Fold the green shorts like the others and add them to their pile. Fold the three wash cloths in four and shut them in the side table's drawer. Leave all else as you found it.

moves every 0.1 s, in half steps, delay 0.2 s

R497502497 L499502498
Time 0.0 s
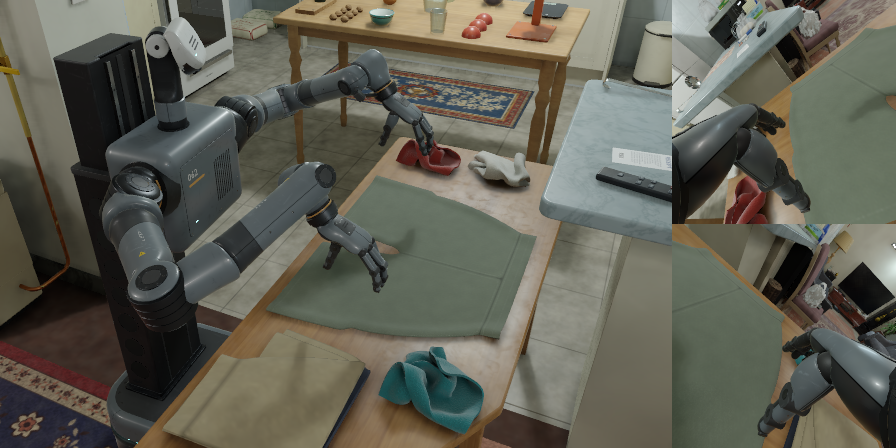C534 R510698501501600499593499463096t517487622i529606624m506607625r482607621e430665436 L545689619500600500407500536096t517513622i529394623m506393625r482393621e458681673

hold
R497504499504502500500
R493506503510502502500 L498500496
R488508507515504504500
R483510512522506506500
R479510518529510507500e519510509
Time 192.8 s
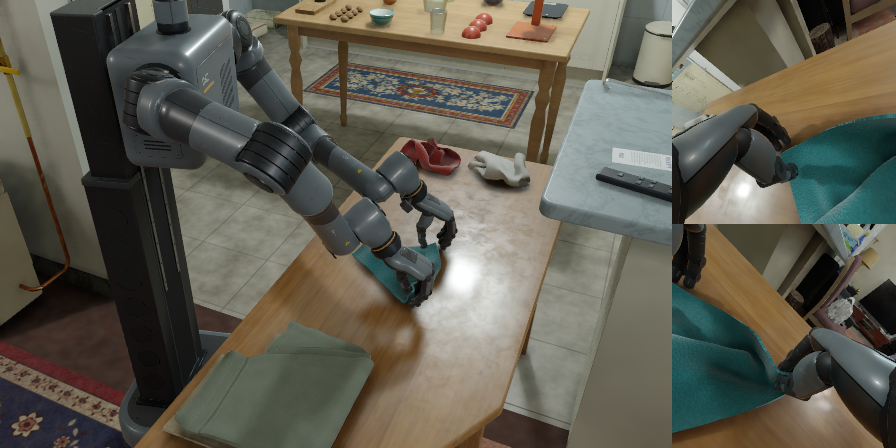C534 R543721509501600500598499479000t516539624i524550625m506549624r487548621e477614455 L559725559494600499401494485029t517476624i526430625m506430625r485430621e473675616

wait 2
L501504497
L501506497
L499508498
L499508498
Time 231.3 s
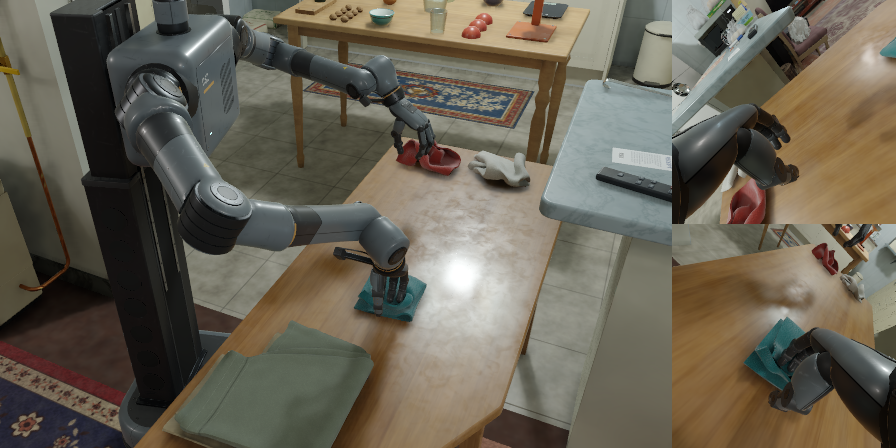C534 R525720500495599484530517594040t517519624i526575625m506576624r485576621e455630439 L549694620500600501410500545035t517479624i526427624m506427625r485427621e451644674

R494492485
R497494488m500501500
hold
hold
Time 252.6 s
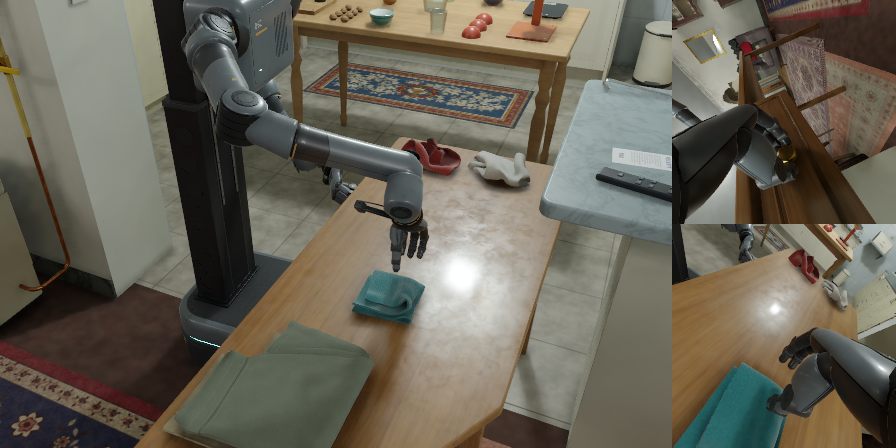C534 R537710526494599486538515591053t516512624i527582624m506582624r484582621e455628533 L518753650586531460542500591022t517477624i525434625m506442625r487443621e438676730

Lt502481496i499510497m500505497
Lt502481495i499510497m500506497
Lt502479494i499511496m500507496
Lt503477493i499513496m500508496
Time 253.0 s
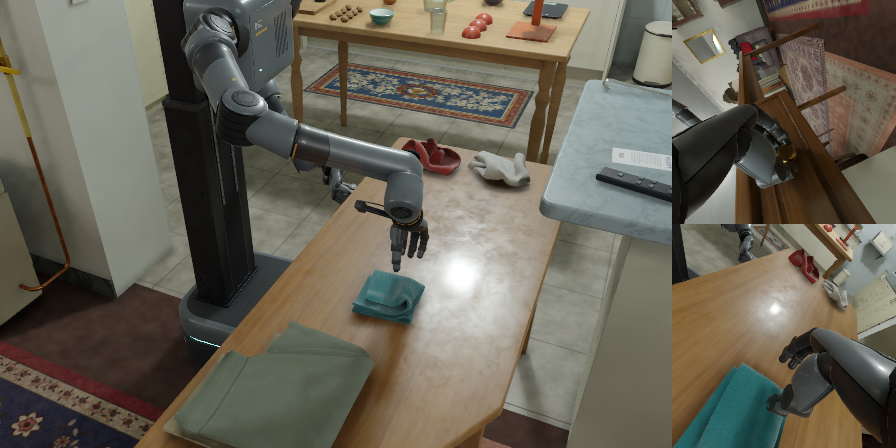C534 R537710526494599486538515591053t516512624i527582624m506582624r484582621e455628533 L518753650586531460542500591017t517474623i525436625m506444625r487446621e438676730

Lt503474491i499515495m500509495
Lt504471489i499517494m500509495
R498498501 Lt504468488i498518493m500510495
Lt505468488i498520493m500512495r500501500
hold
Lm500511495
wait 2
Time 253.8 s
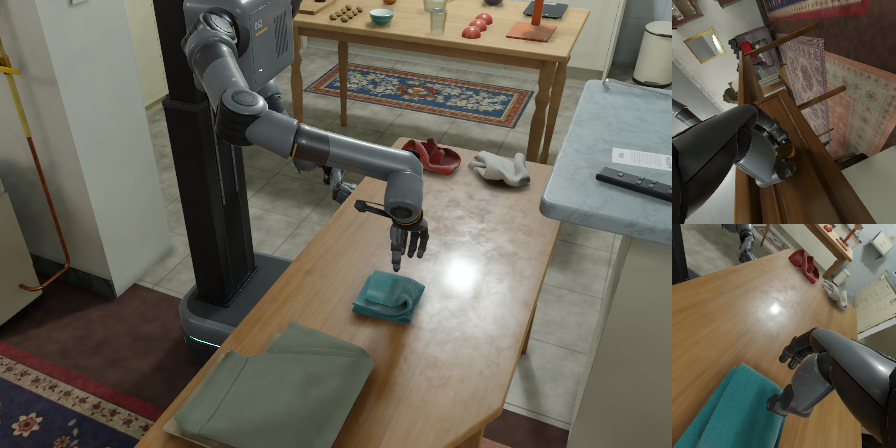C534 R537710526494599486538515591053t516512624i527582624m506582624r484582621e455628533 L518753650586531460542500591014t516472623i525436625m506446625r487447621e438676731

L495502502
L491502504
L487502506
L485502506
R501500502 L485502506
L485502506
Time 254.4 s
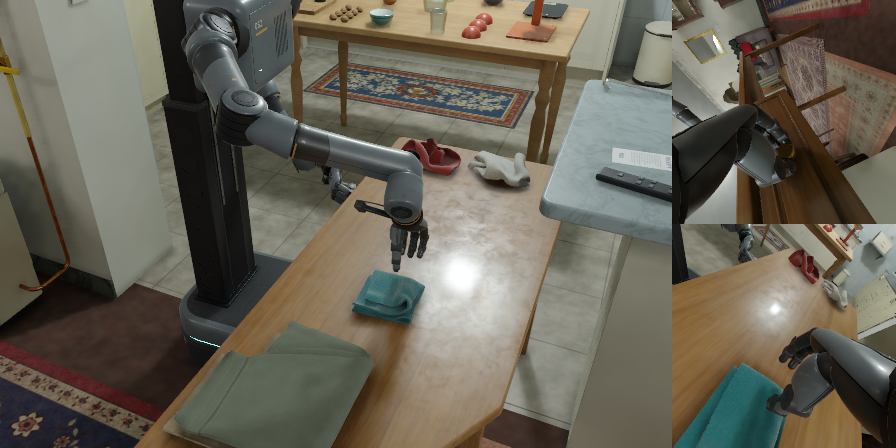C534 R537710526494599486538515591053t516512624i527582624m506582624r484582621e455628533 L517753650586531460542500591014t516472623i525436625m506446625r487447621e437676731

L489502505
hold
Re502494499 L495502502
hold
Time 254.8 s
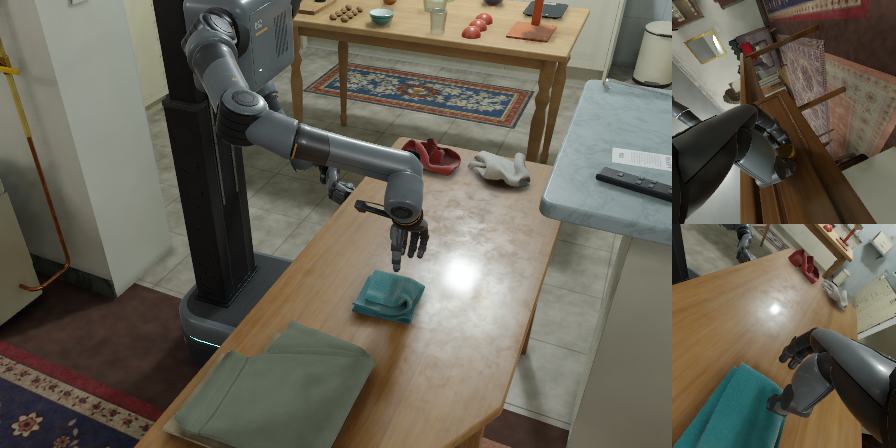C534 R537710526494599486538515591053t516512624i527582624m506582624r484582621e455628533 L515753651586531460542500591014t516472623i525436625m506446625r487447621e436675731

hold
R499500503 Lt505468487
L491502504
L484502507
L474502511
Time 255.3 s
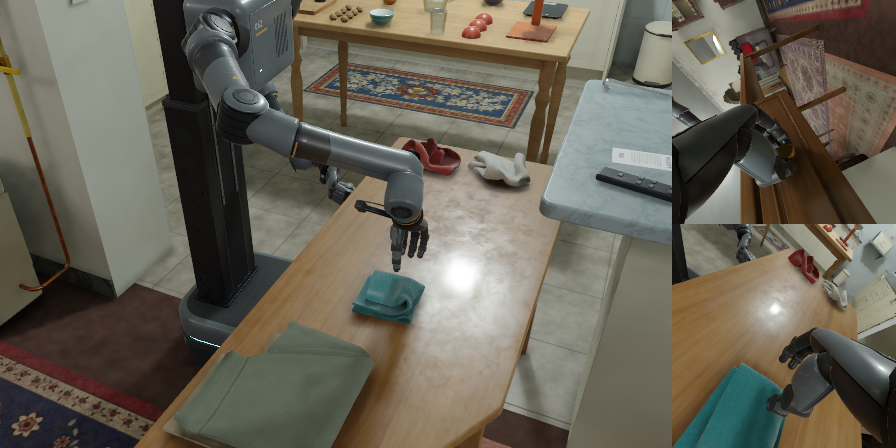C534 R537710526494599486538515591053t516512624i527582624m506582624r484582621e455627533 L515753651586531460542500591014t516472623i525436625m506446625r487447621e436675731

L469502514
L463502516
L460502518500498500500
L458502518
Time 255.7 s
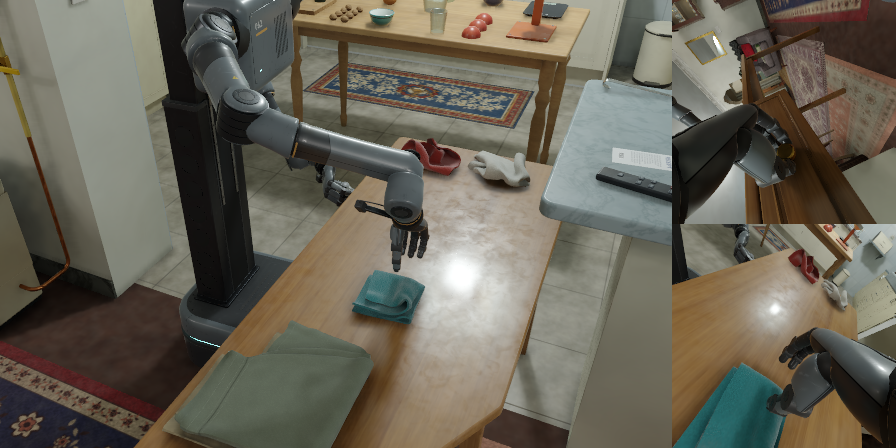C534 R537710526494599486538515591053t516512624i527582624m506582624r484582621e455627533 L511752653586531460542500591014t516471623i525436625m506446625r487447621e433673732

L458502518
L458502518
L458502518
L458502518
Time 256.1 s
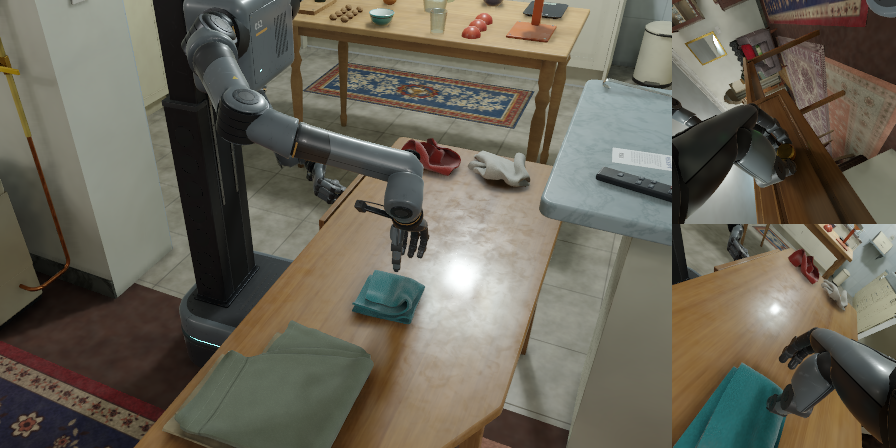C534 R537710526494599486538515591053t516512624i527582624m506582624r484582621e455627533 L503752657587530460542500591014t516472623i525436625m506446625r487447621e427670733

L458502518
L457502517
L457502517
L457502517
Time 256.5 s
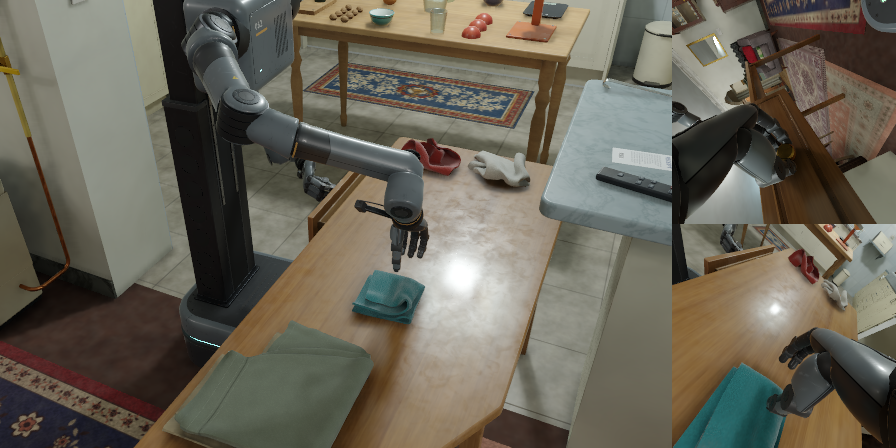C534 R537710526494599486538515591053t516512624i527582624m506582624r484582621e455627533 L495752660587530460542500591014t516472623i525436625m506446625r487447621e423666733

L457502517
L459502516
L463502514
L468502512
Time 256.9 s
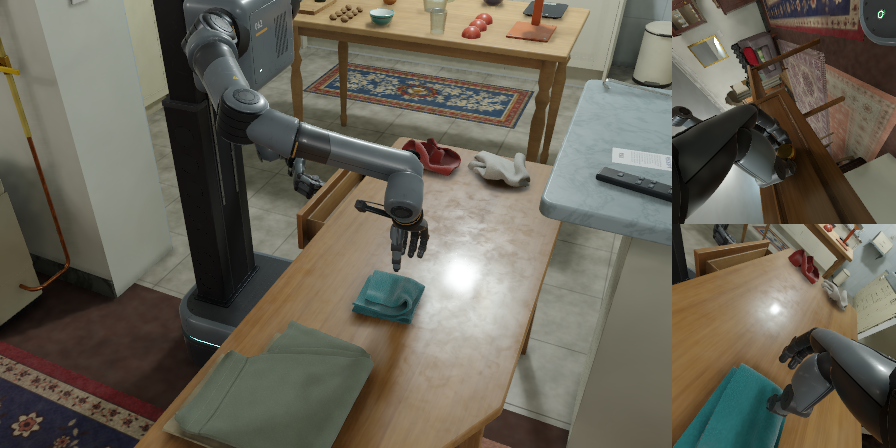C534 R537710526494599486538515591053t516512624i527582624m506582624r484582621e455627533 L487752664587530460542500591014t516472623i525436625m506446625r487447621e419662734

L475502509
L483502505
hold
hold
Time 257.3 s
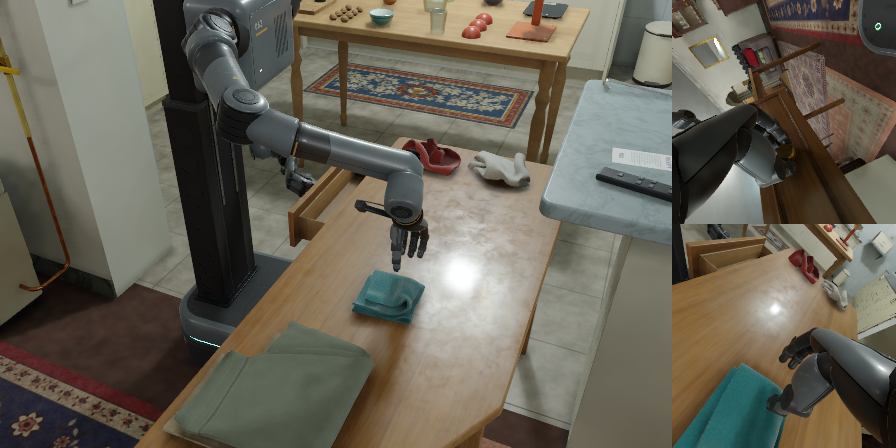C534 R537710526494599486538515591053t516512624i527582624m506582624r484582621e455627533 L481752667587530460542500591014t516472623i525436625m506446625r487447621e416659734

hold
L493502499
L489502500
L485502505
L483502505
L483502505
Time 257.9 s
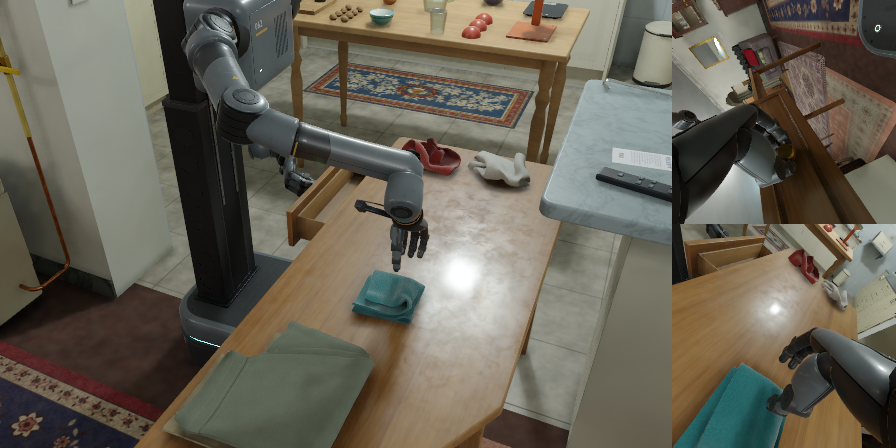C534 R537710526494599486538515591053t516512624i527582624m506582624r484582621e455627533 L481752667587530460542500591014t516472623i525437625m506446625r487447621e416659734

L485502505
L485502505
L483502505
L482504504
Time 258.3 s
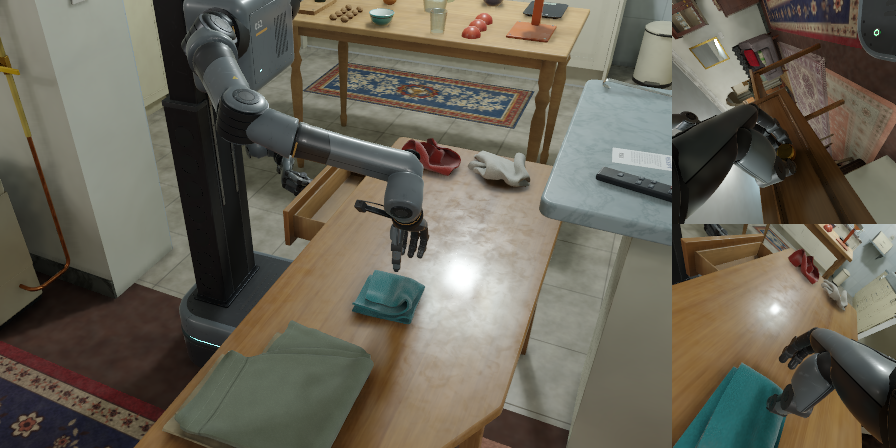C534 R537710526494599486538515591053t516512624i527582624m506582624r484582621e455627533 L478752668587530460542500591014t516472623i525436625m506446625r487447621e415658734

L482504504
L485502505
L483502505
L484504503
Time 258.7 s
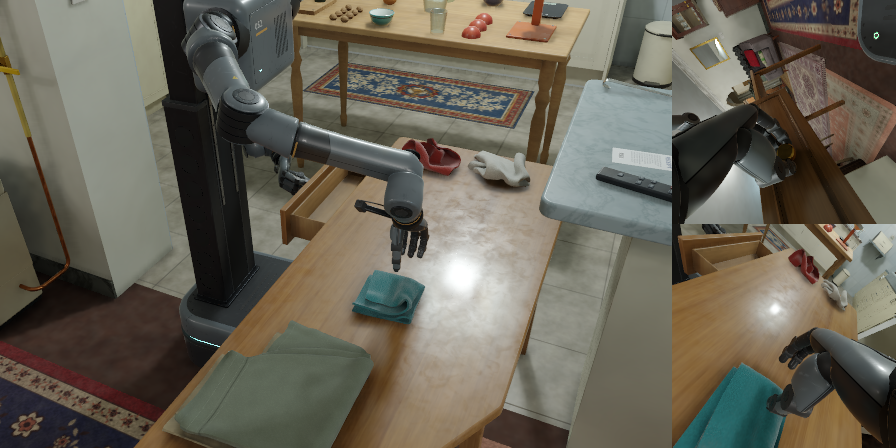C534 R537710526494599486538515591053t516512624i527582624m506582624r484582621e455627533 L476752669587530460542500591014t516472623i525437625m506446625r487447621e414657734

L484504503
L482504504
L482504504
L482504504
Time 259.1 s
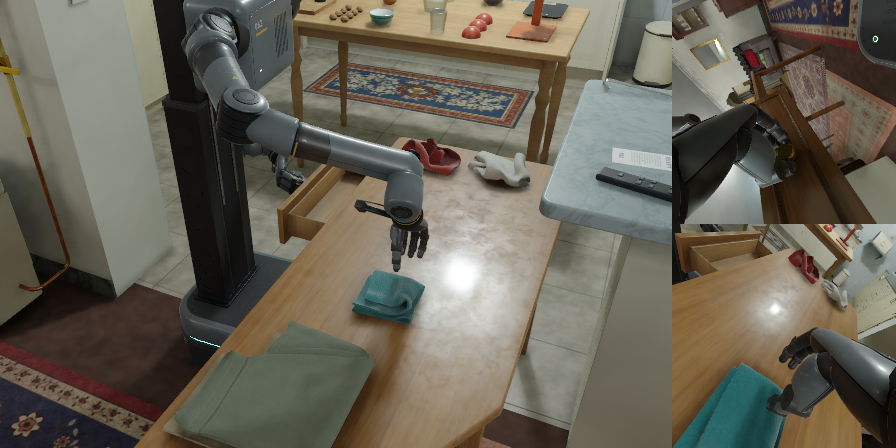C534 R537710526494599486538515591053t516512624i527582624m506582624r484582621e455627533 L474752670587530460542500591014t516472623i525437625m506446625r487447621e414657734

L482504504
L482504504
L482504504
L482504504
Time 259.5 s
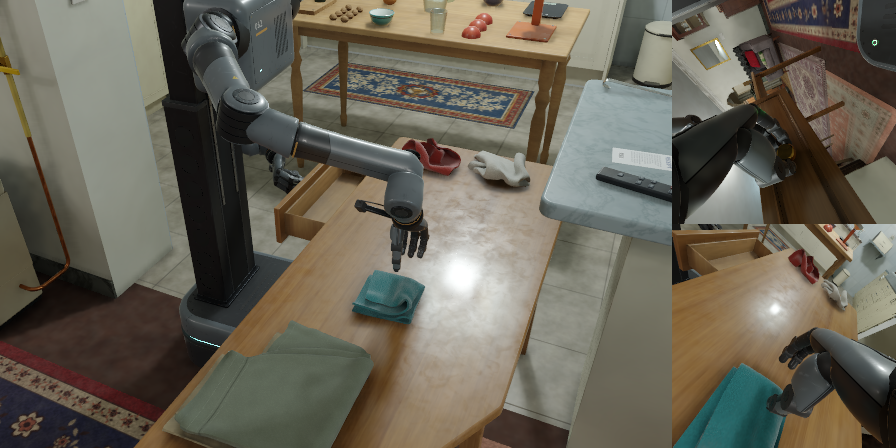C534 R537710526494599486538515591053t516512624i527582624m506582624r484582621e455627533 L472752671587530460542500591014t516472623i525437625m506446625r487447621e413656734

L482504504
L484504503
L482504504
L482504504
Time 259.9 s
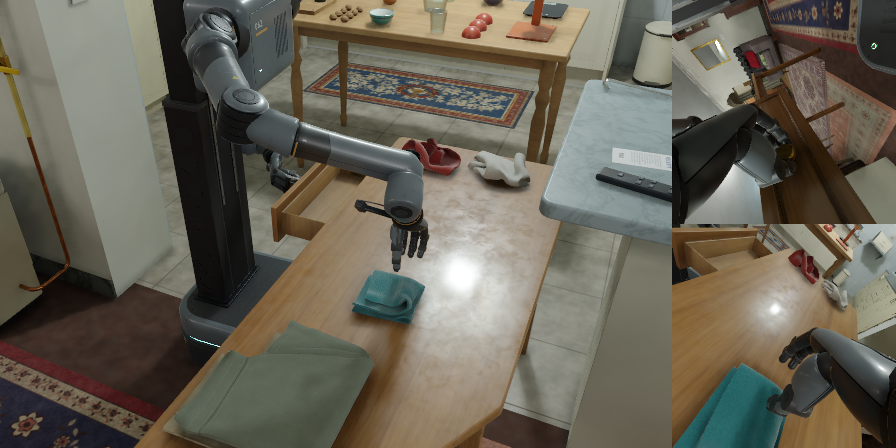C534 R537710526494599486538515591053t516512624i527582624m506582624r484582621e455627533 L469752672587530460542500591014t516472623i525437625m506446625r487447621e412655734

L484504503
hold
hold
hold
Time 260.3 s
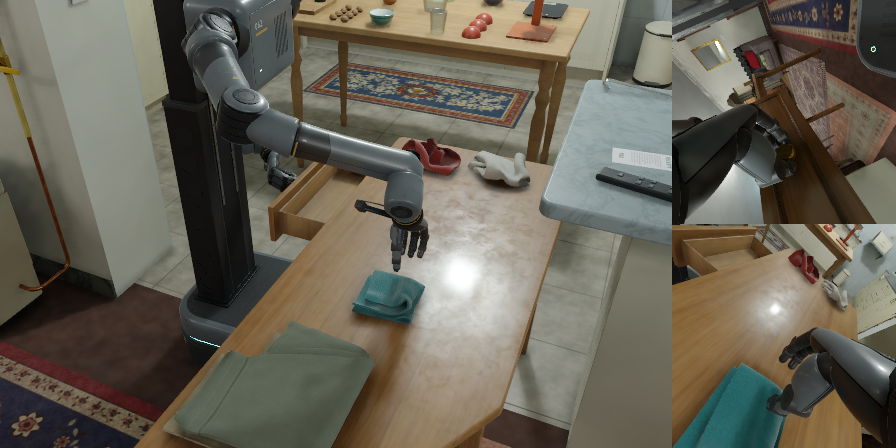C534 R537710526494599486538515591053t516512624i527582624m506582624r484582621e455627533 L467752673587530460542500591014t516472623i525437625m506446625r487447621e412654734

R498510501t500504500i500499500r500498500
R499520503498498501500t501509499i500496500m500498500r501494500
R499530503t500505500i500495500m500495500r500495500
R502532504498498501500i500495500r500496500
R500534504t500503500i500498500m500499500
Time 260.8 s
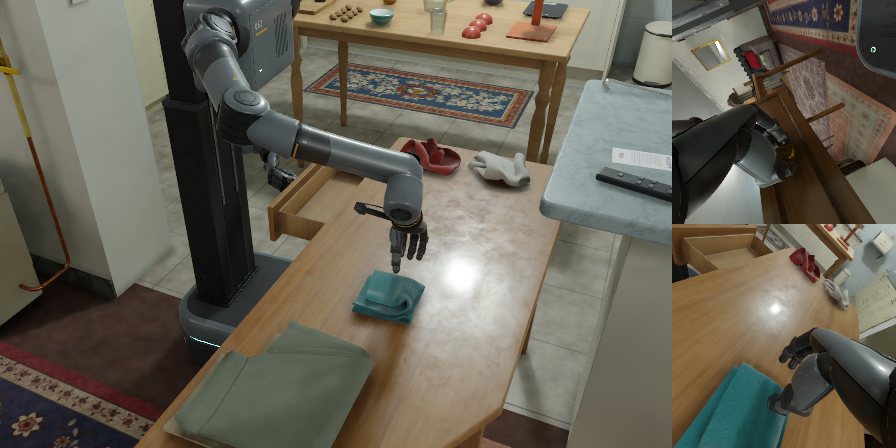C534 R537712526494599486538515591050t517515624i527581624m506582624r484580621e456628533 L467752673587530460542500591014t516472623i525437625m506446625r487447621e412654734

R500534504496498502500t501515497i499493499m500497499
R499530503t500502500i500498500m500499500
R499524503t500496500i500501500m500498500
R498514501i500503501
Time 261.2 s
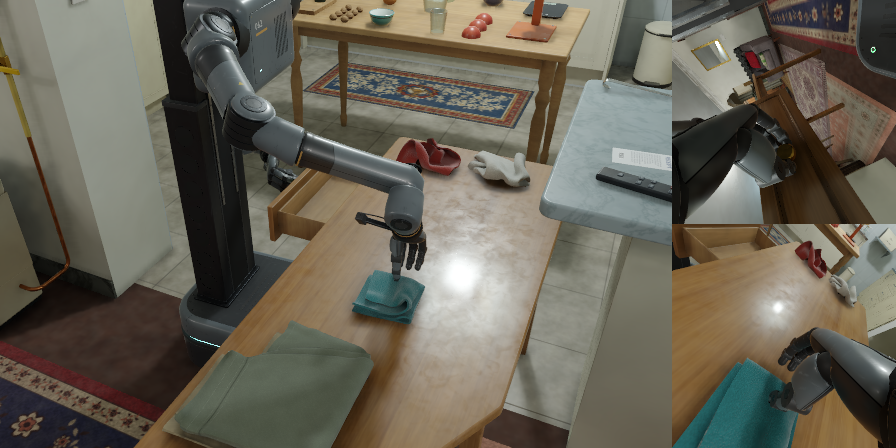C534 R537719527493599484537517591039t517522623i526575624m506578624r485576621e458632535 L467752673587530460542500591014t516472623i525437625m506446625r487447621e412654734

hold
Rt500496500
Rt500497501
hold
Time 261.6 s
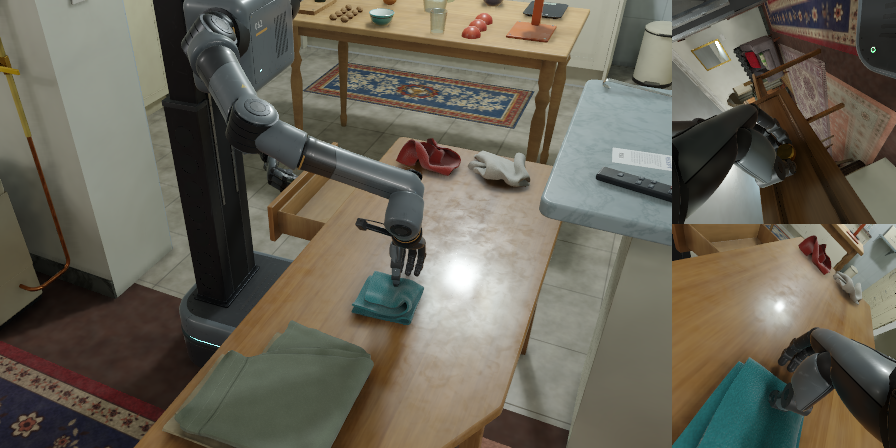C534 R537723527493598484536518591041t517518623i526576625m506576624r485576621e459633536 L467752673587530460542500591014t516472623i525437625m506446625r487447621e412654734

R500502500
R500504500
R498506501
R498506501
R500506500t499500500
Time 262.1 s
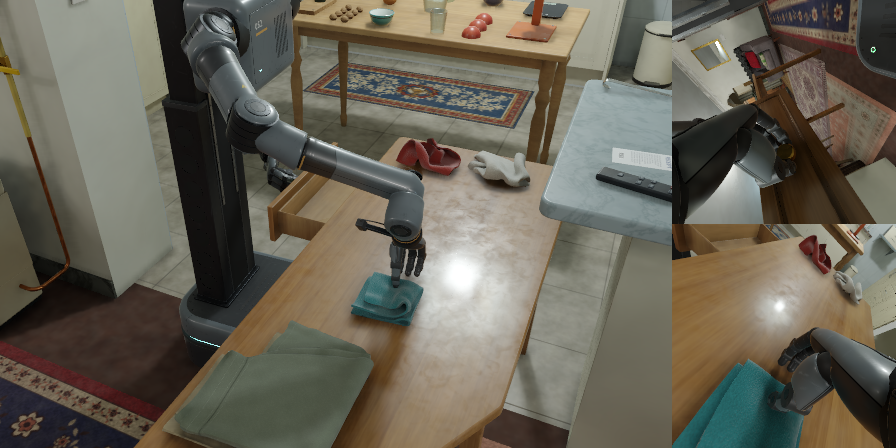C534 R537723527493598484536518591043t517516624i526576625m506576624r485576621e459634537 L467752673587530460542500591014t516472623i525437625m506446625r487447621e412654734

R500506500
hold
Rt500501500
hold
